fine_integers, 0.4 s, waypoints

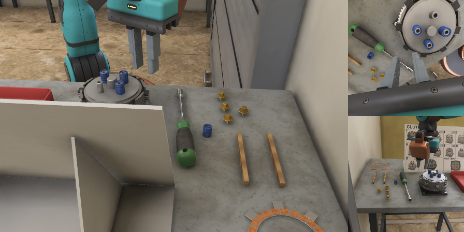R 564 248 127, 0 1 -100, -56 -83 0, 24. Camera 1064 285 391, -79 2 -61, 3 100 0
56401,24768,12719,-29967,9245,16,2406

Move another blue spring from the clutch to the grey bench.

54369,20277,9984,-30014,9279,5,2406
